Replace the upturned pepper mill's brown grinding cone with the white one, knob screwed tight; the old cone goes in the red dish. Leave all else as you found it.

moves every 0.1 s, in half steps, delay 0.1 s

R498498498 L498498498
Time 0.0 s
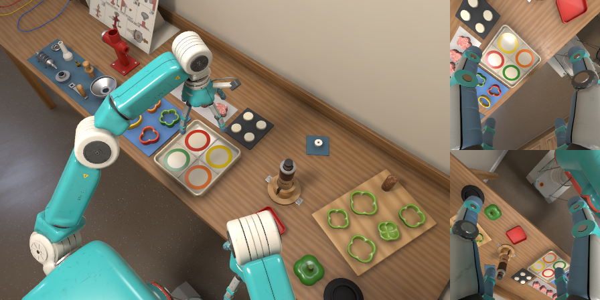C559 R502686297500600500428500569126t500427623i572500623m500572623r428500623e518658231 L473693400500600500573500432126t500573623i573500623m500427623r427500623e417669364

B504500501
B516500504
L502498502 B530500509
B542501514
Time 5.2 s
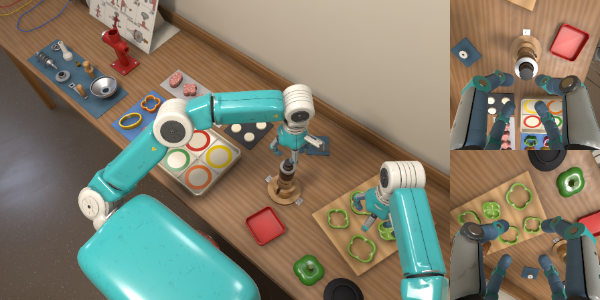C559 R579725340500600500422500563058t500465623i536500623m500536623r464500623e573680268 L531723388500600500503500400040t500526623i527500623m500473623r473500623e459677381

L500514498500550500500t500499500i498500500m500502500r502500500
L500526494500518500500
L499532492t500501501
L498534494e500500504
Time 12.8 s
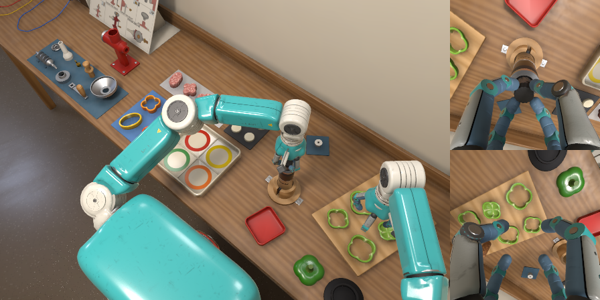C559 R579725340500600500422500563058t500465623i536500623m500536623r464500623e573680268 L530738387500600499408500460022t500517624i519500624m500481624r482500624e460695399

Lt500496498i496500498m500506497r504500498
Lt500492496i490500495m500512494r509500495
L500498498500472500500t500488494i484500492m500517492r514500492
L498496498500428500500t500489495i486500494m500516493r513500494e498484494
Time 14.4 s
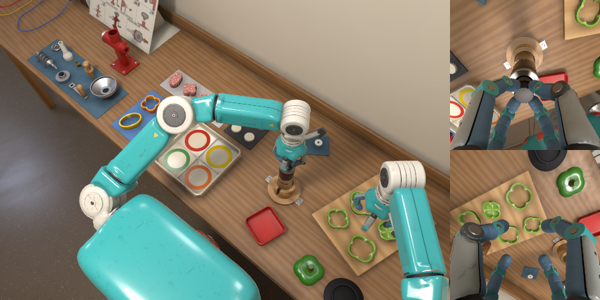C559 R579725340500600500422500563058t500465623i536500623m500536623r464500623e573680268 L530737387500600499595500467020t500515624i518500623m500483624r484500623e458686394

L498496498500392502500e500482480
L500496498502392500500
L498496498502392500500
L498496498500392500500
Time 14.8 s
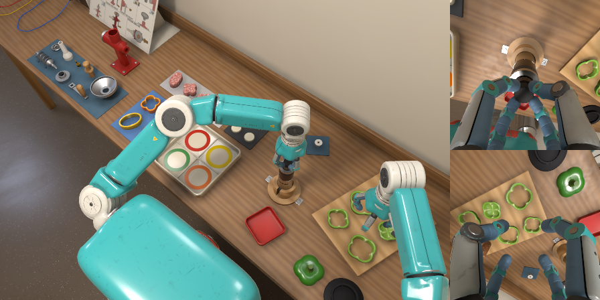C559 R579725340500600500422500563058t500465623i536500623m500536623r464500623e573680268 L530737387500600500588500547020t500515623i518500623m500482624r484500623e458682390

L498496498498392500500
L500496498500392500500
L498496498500392502500e504484474
L498496496500392502500
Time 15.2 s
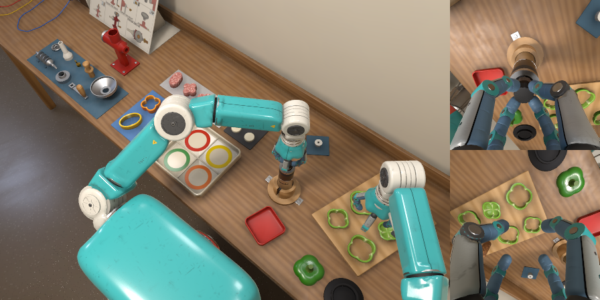C559 R579725340500600500422500563058t500465623i536500623m500536623r464500623e573680268 L530737387500600500526500596020t500515623i518500623m500482624r484500623e458680387

L500496498500392500500
L500496498500394500500t500489495m501517492
L498496498500392500500t500495498i493500497m500508497r507500497
L498496498500392500500t500501500i501500500m500499500r499500500
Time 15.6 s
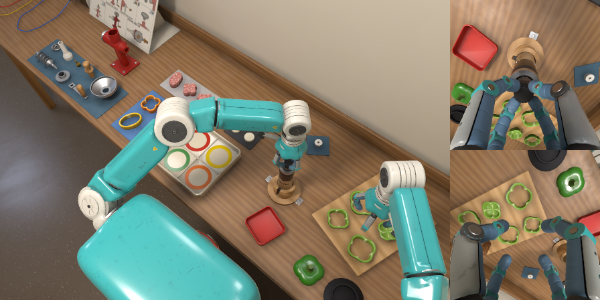C559 R579725340500600500422500563058t500465623i536500623m500536623r464500623e573680268 L530737387500600499448501585020t500515624i518500623m500482624r484500623e459677381

L498496498500420500500t500502500i502500500m500498500r498500500
L500498498500466500500t500503500i503500500m500497500r497500500
L500498498500492500500t500503500i503500500m500496500r497500500
Lt500507500i506500500m500494500r494500500
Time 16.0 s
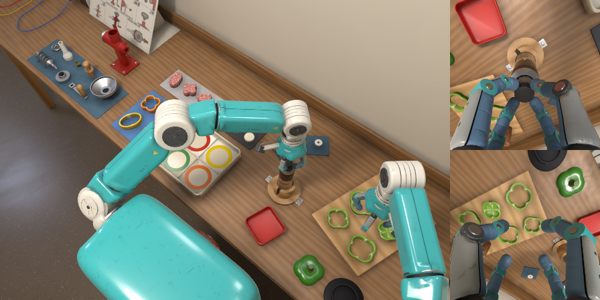C559 R579725340500600500422500563058t500465623i536500623m500536623r464500623e573680268 L530737387500600499415500553026t500519624i520500623m500480624r482500623e459675378

Lt500506499i503500500m500496499
L498496498500514500500t500504499i502500500
L498498500500554500500
L498498500500590500500e499508514
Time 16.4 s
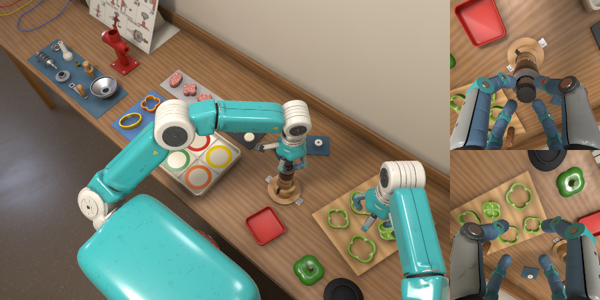C559 R579725340500600500422500563058t500465623i536500623m500536623r464500623e573680268 L530737387500600499420500561036t500525623i524500623m500476623r477500623e459675378

L498498500500602500500t500499500
L500496498500606500500
L500496498500606498500
L498498500500606498500
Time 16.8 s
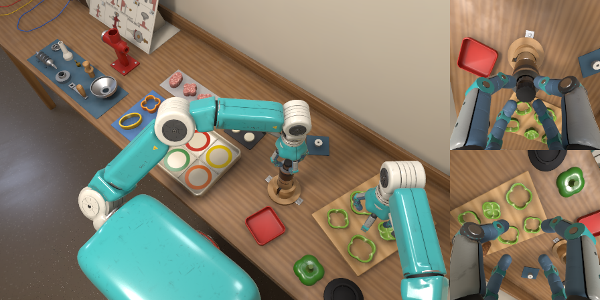C559 R579725340500600500422500563058t500465623i536500623m500536623r464500623e573680268 L530737387500600499486501599035t500524623i524500623m500475623r476500623e459677382

L498498498500604500500
L498498498502604500500
L498498498500606498500
L498496498500606498500
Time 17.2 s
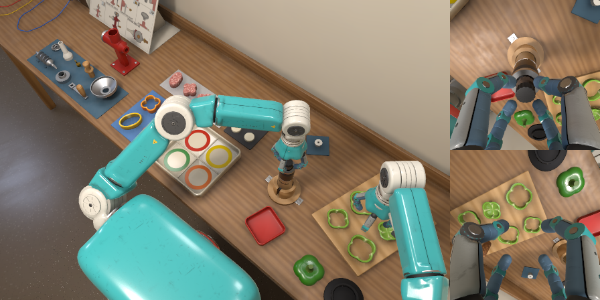C559 R579725340500600500422500563058t500465623i536500623m500536623r464500623e573680268 L530737387500600500561500579035t500524623i524500623m500475623r476500623e458680387

L500496500500604500500e501512512
L500498498500606500500
L500498498500606500500
L498498500500606498500
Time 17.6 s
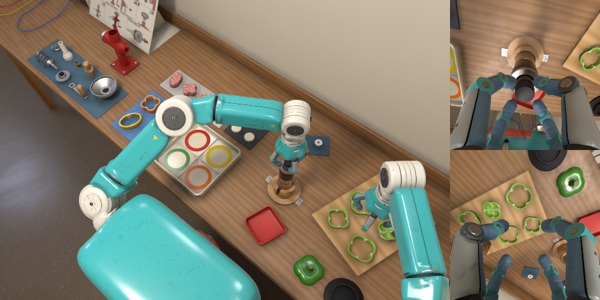C559 R579725340500600500422500563058t500465623i536500623m500536623r464500623e573680268 L530737387500600500599500511035t500524623i524500623m500475623r476500623e458683391

L498496500500606498500
L498496498500606500500
L498498498500606500500
L500500498500606500500e500512506
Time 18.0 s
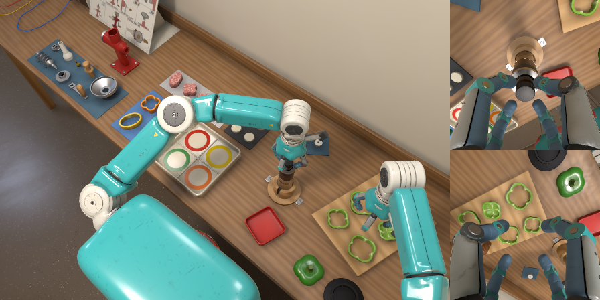C559 R579725340500600500422500563058t500465623i536500623m500536623r464500623e573680268 L530737387500600499577500436035t500524623i524500623m500475623r476500623e459687395

L498498498500604498500
L498496498500604498500
L498496500500606500500
L500498498500606500500
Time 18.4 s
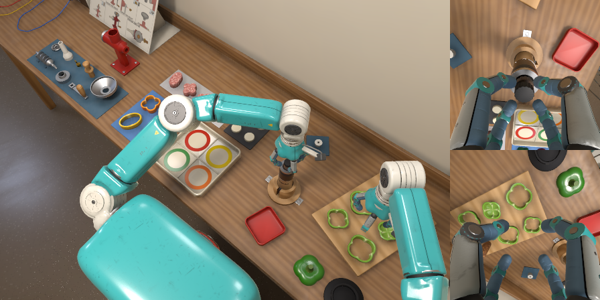C559 R579725340500600500422500563058t500465623i536500623m500536623r464500623e573680268 L530737387500600499509499400035t500524623i524500623m500475623r476500623e459690397

L500498498500606500500
L498498498500606498500
L498498498500606498500
L498496500500606500500t500495500i494500500m500505500r505500500e502506502
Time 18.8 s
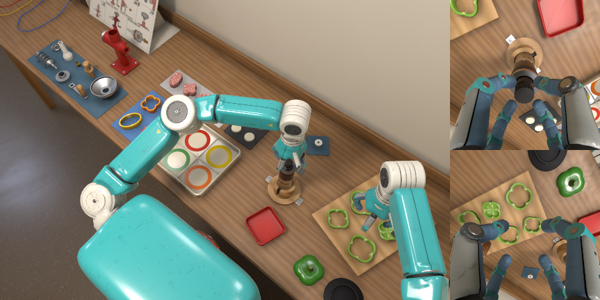C559 R579725340500600500422500563058t500465623i536500623m500536623r464500623e573680268 L530738387500600499434499425035t500524623i524500623m500475623r476500623e460693398

L500498498500606500500
L500498498500592498500t500495500i494500500m500505500r506500500
L498498498500552500500t500495500i494500500m500505500r506500500
L498496500502516500500t500495500i494500500m500505500r506500500
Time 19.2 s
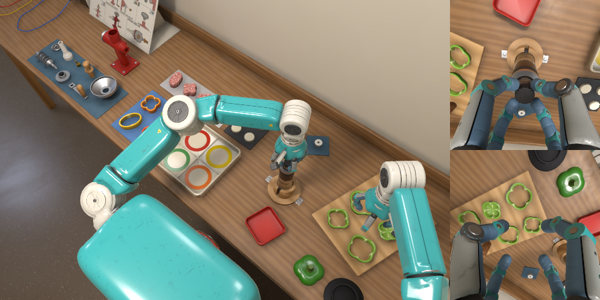C559 R579725340500600500422500563058t500465623i536500623m500536623r464500623e573680268 L530738387500600499401500485025t500519623i519500624m500480623r481500623e460695399

Lt500495500i499500499m500505500r504500500
L498498498500500500500t500497498i494500497m500504498r506500497
L498498498500486500500t500494496i488500494m500510495r511500494
L500498498500448500500t500492495i485500493m500513493r514500493
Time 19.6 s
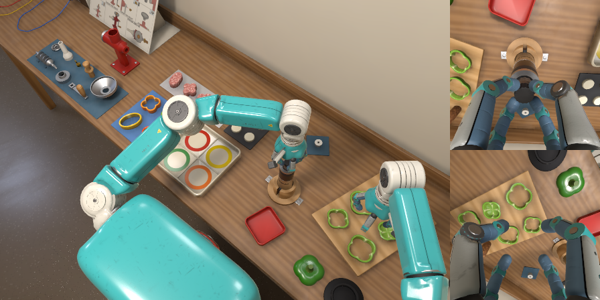C559 R579725340500600500422500563058t500465623i536500623m500536623r464500623e573680268 L530738387500600500401500487022t500516623i518500624m500482624r483500624e460695399

L500496498500412500500t500493497i487500495m500511495r511500495
L498496498500396500500
L498496498500394500500
L498496498500394500500i488500494e497484492
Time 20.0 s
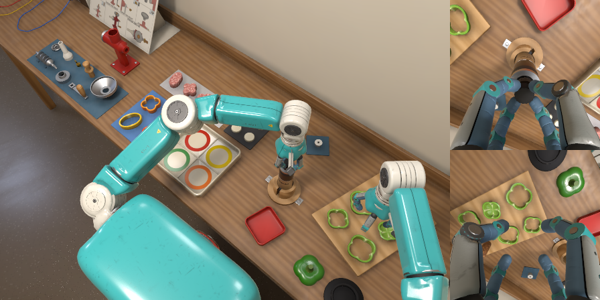C559 R579725340500600500422500563058t500465623i536500623m500536623r464500623e573680268 L530738387500600500429500429021t500516623i517500624m500482623r483500623e460694399

L498496500500394500500
L498496500500394500500
L498496500500394502500i487500494r512500494
L498496498500394502500t500492496m500511495
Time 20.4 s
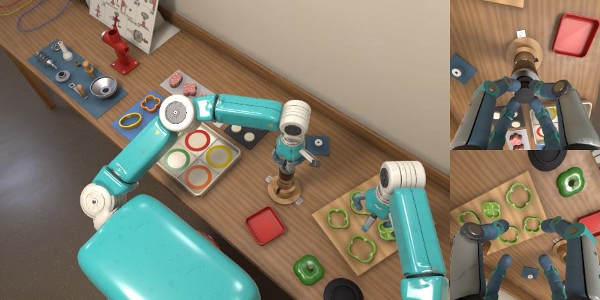C559 R579725340500600500422500563058t500465623i536500623m500536623r464500623e573680268 L530738387500600500502500400021t500516623i517500624m500482623r483500623e459691397

L500496498500396500500i486500493m500512494r513500493e497482488
L500496498500396500500
L498496498500394500500
L498496498500394500500r513500494
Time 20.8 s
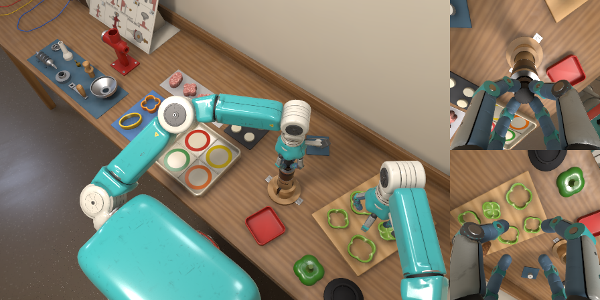C559 R579725340500600500422500563058t500465623i536500623m500536623r464500623e573680268 L530738387500600499572500431020t500516623i517500623m500482623r483500623e459688395

L498496498500394500500
L498496498500394502500
L498496498500394502500e500480480
L500496498500394500500
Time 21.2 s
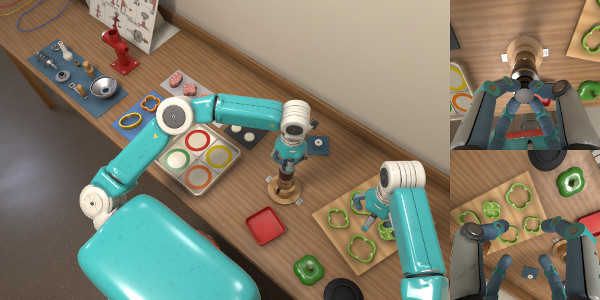C559 R579725340500600500422500563058t500465623i536500623m500536623r464500623e573680268 L530738387500600499600500504020t500516623i517500623m500483623r483500623e458685393

L498496498502396500500
L498496498500396502500
L498496498500394502500
L500496498500394500500
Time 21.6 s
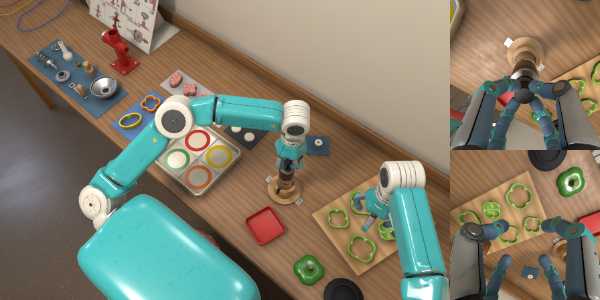C559 R579725340500600500422500563058t500465623i536500623m500536623r464500623e573680268 L530737387499600499567501575020t500516623i516500623m500482623r483500623e458681389

L498496498500394500500
L498496498500394500500
L500496498500394500500e502484474
L498496498500396500500
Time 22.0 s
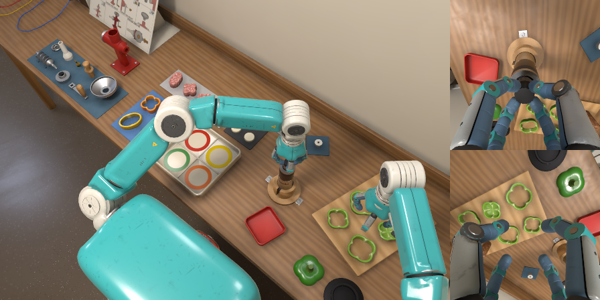C559 R579725340500600500422500563058t500465623i536500623m500536623r464500623e573680268 L530737387500600499493501600020t500516623i516500623m500482623r483500623e458679385

L498496496500394500500t500495498i491500496m500508497r509500496
L500496498500394502500t500499499i498500499m500502499r502500499
L500496498500408502500t500501500i501500500m500499500r499500500
L500496498500448500500t500502500i502500500m500498500r498500500
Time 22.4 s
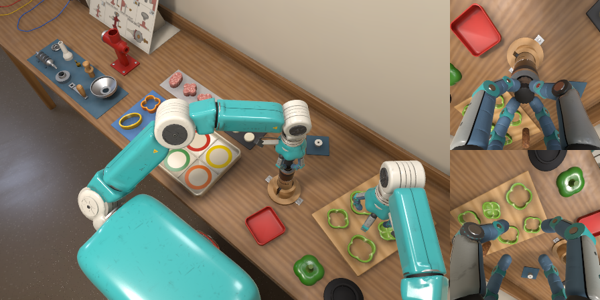C559 R579725340500600500422500563058t500465623i536500623m500536623r464500623e573680268 L530737387500600499424500565022t500517623i518500624m500482623r483500624e459676380

Lt500503500i503500500m500497500r497500500
L498498498t500505500i506500500m500495500r494500500
Lt500505500
hold
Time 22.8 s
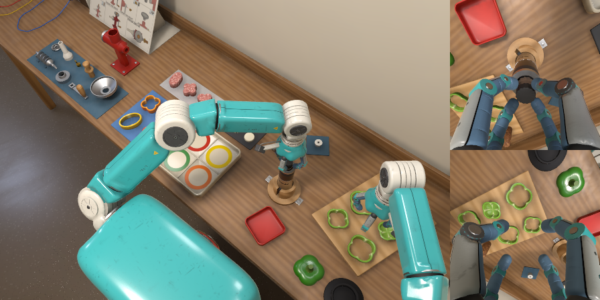C559 R579725340500600500422500563058t500465623i536500623m500536623r464500623e573680268 L530737387500600499415500553030t500521623i522500624m500478623r478500624e459675378

L498496500500504500500
L498496500500536500500t500501500
L498498498500578500500i500500499
L500498498500600500500
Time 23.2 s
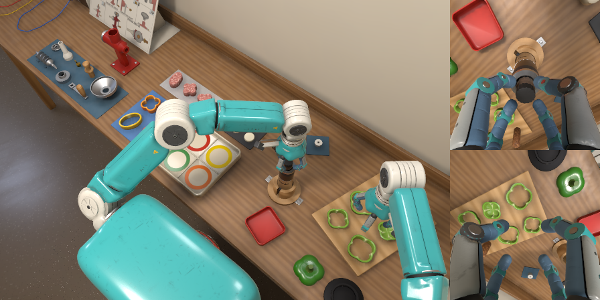C559 R579725340500600500422500563058t500465623i536500623m500536623r464500623e573680268 L530737387500600499428500569035t500524623i524500624m500476623r476500624e459676379

L500498500500604498500
L498496500500604498500e497508518
L498496498500604500500
L498498496500606500500
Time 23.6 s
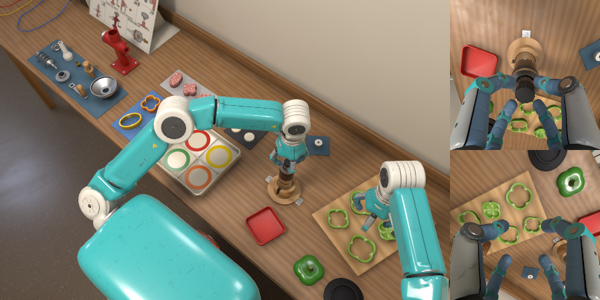C559 R579725340500600500422500563058t500465623i536500623m500536623r464500623e573680268 L530737387500600499498501600035t500524623i524500623m500476623r476500624e458678384

L500498498500606498500
L498496500500606498500
L498496500500606500500
L500498498500604500500
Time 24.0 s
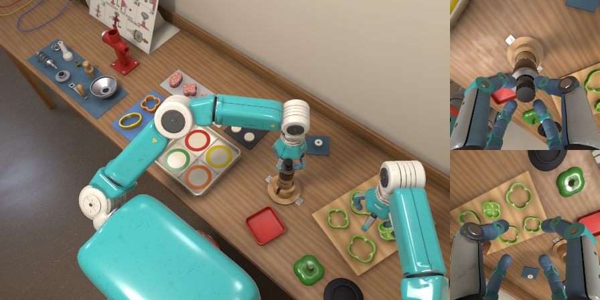C559 R579725340500600500422500563058t500465623i536500623m500536623r464500623e573680268 L530737387500600499571501571035t500524623i524500623m500476623r476500624e458681389

L500498498500604498500e501510512
L498496498500604498500
L498496498502606498500
L498498500500606500500
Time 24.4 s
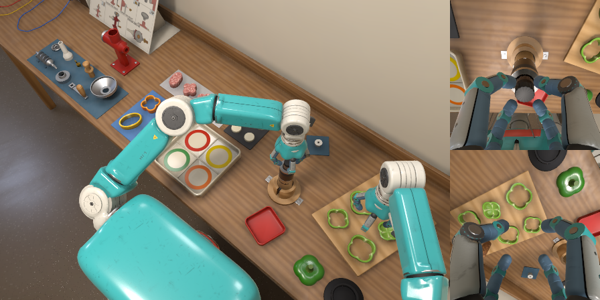C559 R579725340500600500422500563058t500465623i536500623m500536623r464500623e573680268 L530737387500600499600500499035t500524623i524500623m500476623r476500624e458684392

L498498500500606500500
L498498498500606500500
L500496498500606498500
L500496498500606498500
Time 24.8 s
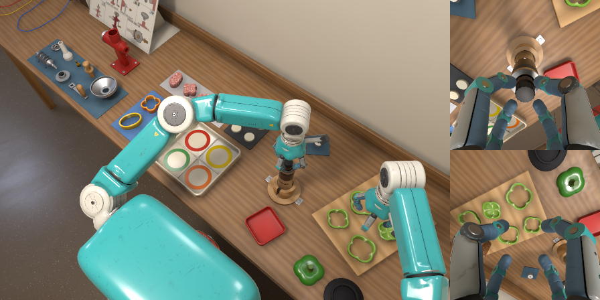C559 R579725340500600500422500563058t500465623i536500623m500536623r464500623e573680268 L530737387500600500569500427035t500524623i524500623m500476623r476500624e459688395

L498498498500606500500e502510506
L498498498500604500500
L500496498500606500500
L500498500500606498500
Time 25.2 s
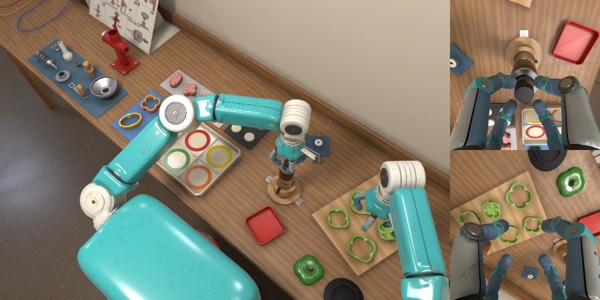C559 R579725340500600500422500563058t500465623i536500623m500536623r464500623e573680268 L530737387500600499495499400035t500524623i524500623m500476623r476500624e459690397

L498498500500604498500
L498496498500606500500
L498496498500606500500t500497500i498500500m500503500r504500499
L500498498500606498500t500495500i496500500m500505500r506500499
